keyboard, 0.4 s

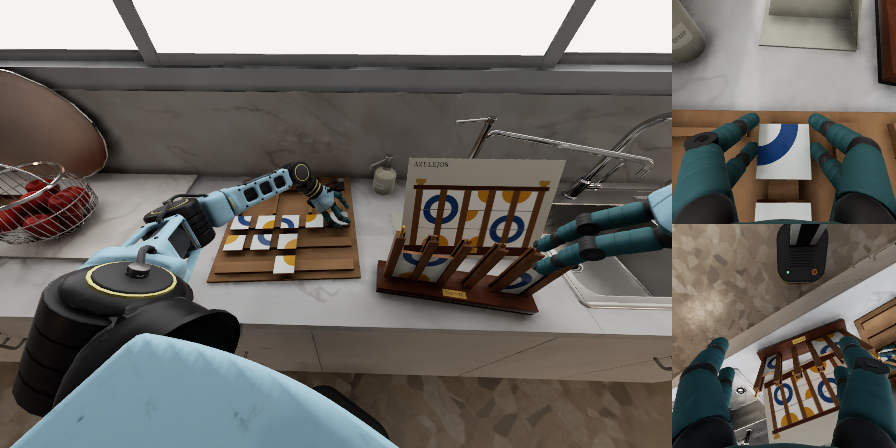R 306 226 116, 0 100 0, -85 0 52, 112, tips 19 -66 131, 19 66 131, -19 66 131, -19 -66 131. L 22 558 528, 62 79 2, 4 0 -100, 50, tips 18 33 131, 19 -33 131, -19 -36 132, -19 36 131. Base. Head 32 49. Camera 1532, 0 75 66, 100 0 0

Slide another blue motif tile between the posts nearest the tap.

L> r9 middle 0 1 -1 ring 0 -3 -1
